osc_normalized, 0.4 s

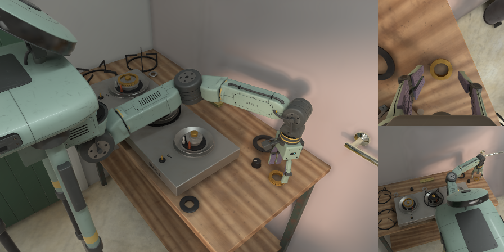R 707 -387 49, 0 0 -100, -50 -87 0, 76. Base. Camera 25 -737 840, 47 59 -65, 79 -62 1

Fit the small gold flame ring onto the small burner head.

[-0.007, 0.001, -0.121, 0.000, 0.000, 0.000, -0.27, 0.000, 0.000, 0.000]
